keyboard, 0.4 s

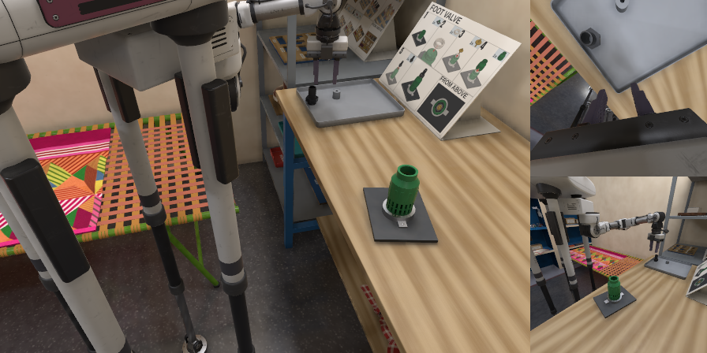R 162 488 1079, 1 100 -1, 99 -1 -14, 43. Base. Camera 621, -2 62 79, 100 4 0

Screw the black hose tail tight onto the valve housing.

> a20 f17 w80 q19
